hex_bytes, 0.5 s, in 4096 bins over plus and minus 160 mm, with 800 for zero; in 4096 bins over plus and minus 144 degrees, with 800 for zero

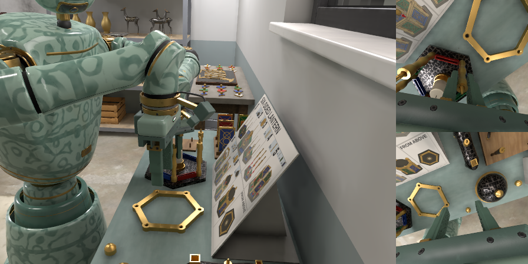R -59 293 516, 1 100 0, -18 0 -98, 52. L -60 413 822, 0 100 1, -87 1 -50, 17. Base. Camera 516, 1 38 93, 100 -3 0

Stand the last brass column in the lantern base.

80080080080080080086A7FB7F7804800800800B49800800800
